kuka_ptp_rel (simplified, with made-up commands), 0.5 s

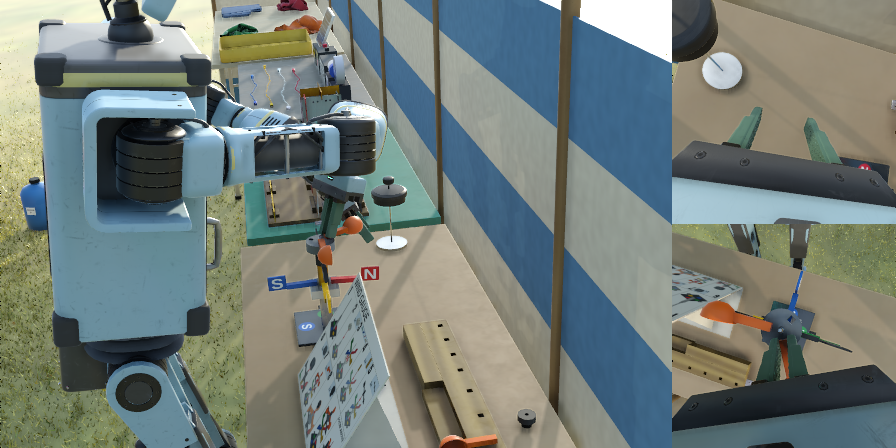R joints 88 -14 -102 62 -77 89 -125, 341 117 932, -34 -12 -93, -34 94 0, 11. L joints 57 58 -81 101 -141 47 50, 476 308 823, 49 -10 -87, -17 -99 2, 60. Torso joints 515. Base. Camera -43 -1413 1644, 23 88 -41, 96 -28 -7

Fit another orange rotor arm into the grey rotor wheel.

R: PTP_REL {A1 -0.03, A2 0.02, A3 -0.03, A4 0.08, A5 -0.07, A6 -0.12, A7 0.05}
R: GRIP(28.1)
L: PTP_REL {A1 -0.06, A2 -0.11, A3 -0.06, A4 -0.18, A5 0.05, A6 -0.06, A7 -0.05}
